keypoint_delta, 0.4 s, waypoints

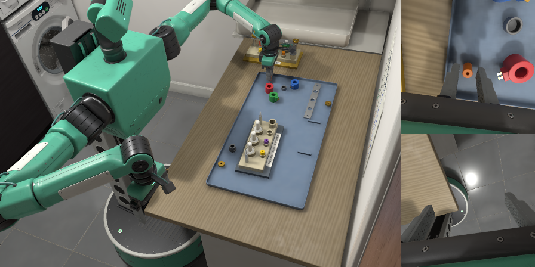R -237 915 625, 0 100 0, -50 0 -87, 110. L 178 1130 1403, 0 100 -1, -37 0 -93, 26. Base. Camera 1161, -8 72 69, 99 12 0

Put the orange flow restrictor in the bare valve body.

R500500500500500500500500500 L500500501510500524490500475 B500500500
